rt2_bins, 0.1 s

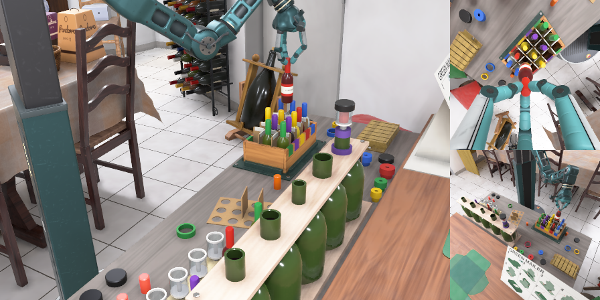R 622 -48 311, 0 0 -100, -73 68 0, 11, tips 0 -13 152, 13 8 151, -12 7 151. Base. Camera -242 -1294 751, 41 80 -44, 88 -47 -4

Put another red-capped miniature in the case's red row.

0 128 129 120 128 128 128 237 128 128 128 128 128 128 128 128 128 128 128 128
